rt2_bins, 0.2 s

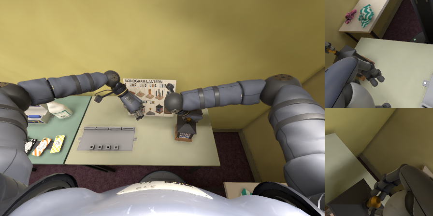R 427 -124 205, 0 0 -100, 32 -95 0, 17, tips 14 27 125, 24 60 125, 6 59 125, -10 42 56, -22 41 51. L 452 165 176, 1 -1 -100, 56 83 0, 39, tips 15 -20 124, 24 -74 126, 6 -74 125, -10 -40 66, -21 -39 59. Base. Camera 120 3 757, 55 2 -83, 4 -100 0

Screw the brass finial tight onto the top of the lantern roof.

0 128 128 129 128 129 174 194 128 125 128 128 131 128 128 131 128 128 128 128 128 128 128 128 128 128 128 128 128 151 128 128 128 128 128 128 128 128 128 128 128 128 128 128 128 128 128 128
